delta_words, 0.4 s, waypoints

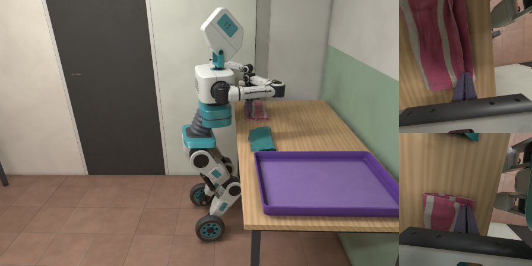R 306 784 1909, 0 100 0, -99 0 10, 3. L 328 784 2168, 0 100 0, -100 0 10, 2. Base. Camera 813, -2 43 90, 100 5 0

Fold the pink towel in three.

R left 10 down 1 away 1 tipaway 0 open 32 L left 17 away 2 tipaway 0 open 32 B499500500
